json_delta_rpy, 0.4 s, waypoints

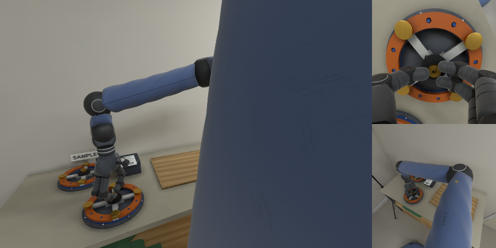R 699 173 50, -2 -2 -100, -68 74 0, 13, tips 0 -19 158, 15 16 160, -15 15 160. Base. Camera 64 229 491, 82 -51 -26, -53 -85 -1

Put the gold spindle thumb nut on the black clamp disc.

{"arm": {"position": {"x": 0.3, "y": -0.2, "z": -0.2}, "rotation": {"roll": 0.0, "pitch": 0.1, "yaw": -42.1}, "grip": 0.00, "thumb": {"thumb_x": 0.0, "thumb_y": 7.4, "thumb_z": -3.9}, "index": {"index_x": 0.0, "index_y": -8.1, "index_z": -4.8}, "middle": {"middle_x": 0.0, "middle_y": -6.0, "middle_z": -3.0}}}
